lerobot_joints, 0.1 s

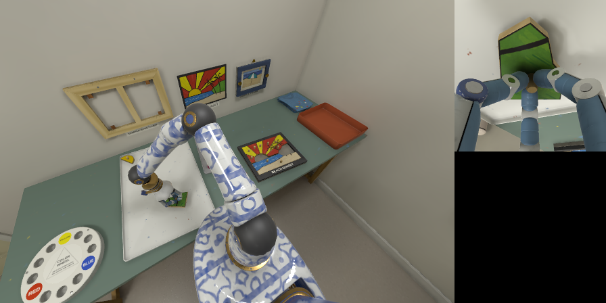R joints 3 57 49 108 -56 63 133, 397 184 55, -12 -26 -96, 58 -80 15, 8, tips 0 -11 146, 12 6 146, -11 5 147. Torso joints 581. Base. Head -29 51. Camera 7 114 800, 55 -31 -78, -48 -87 0
{"j1.pos": 3.2, "j2.pos": 57.0, "j3.pos": 49.5, "j4.pos": 108.1, "j5.pos": -56.4, "j6.pos": 63.0, "j7.pos": 133.3, "grip.pos": 5, "thumb_x.pos": 0.0, "thumb_y.pos": -10.5, "thumb_z.pos": 145.7, "index_x.pos": 11.6, "index_y.pos": 5.7, "index_z.pos": 146.2, "middle_x.pos": -10.7, "middle_y.pos": 5.4, "middle_z.pos": 146.6, "t1.pos": 581.2, "forward.pos": 0.0, "left.pos": 0.0, "turn_left.pos": 0.0, "pan.pos": -29.0, "tilt.pos": 50.9}

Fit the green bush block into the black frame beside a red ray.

{"j1.pos": 4.2, "j2.pos": 54.5, "j3.pos": 51.0, "j4.pos": 108.4, "j5.pos": -54.0, "j6.pos": 64.6, "j7.pos": 131.8, "grip.pos": 0, "thumb_x.pos": 0.0, "thumb_y.pos": -6.6, "thumb_z.pos": 143.7, "index_x.pos": 2.6, "index_y.pos": 2.5, "index_z.pos": 142.0, "middle_x.pos": -0.7, "middle_y.pos": 1.7, "middle_z.pos": 141.9, "t1.pos": 581.1, "forward.pos": 0.1, "left.pos": -0.1, "turn_left.pos": 0.0, "pan.pos": -29.0, "tilt.pos": 50.8}
